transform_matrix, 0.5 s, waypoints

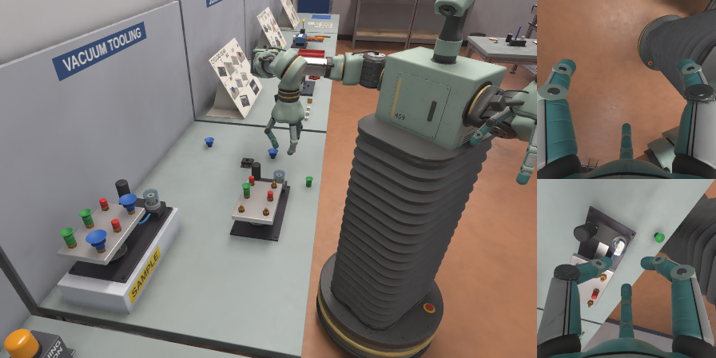R 426 -198 182, 0 0 -100, -65 76 0, 47, tips 0 -32 146, 27 16 146, -27 16 146. L 267 326 346, 0 0 -100, 0 -100 0, 142, tips 0 82 147, 71 -41 147, -71 -41 147. Base. Camera 1018 503 700, -49 -66 -57, -80 60 1
right matrix: -0.756 -0.654 0.002 0.426 -0.654 0.756 -0.001 -0.198 -0.001 -0.003 -1.000 0.182; gripper: 0.047; thumb: 0.000 -0.032 0.146; index: 0.027 0.016 0.146; middle: -0.027 0.016 0.146
left matrix: 1.000 0.001 -0.002 0.267 0.001 -1.000 -0.002 0.326 -0.002 0.002 -1.000 0.346; gripper: 0.142; thumb: 0.000 0.082 0.147; index: 0.071 -0.041 0.147; middle: -0.071 -0.041 0.147
base: 0.000 0.000 0.000

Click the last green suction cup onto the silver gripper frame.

right matrix: -0.370 -0.929 0.002 0.335 -0.929 0.370 0.004 -0.181 -0.005 -0.001 -1.000 0.058
left matrix: 1.000 0.001 -0.003 0.268 0.001 -1.000 -0.002 0.326 -0.003 0.002 -1.000 0.346
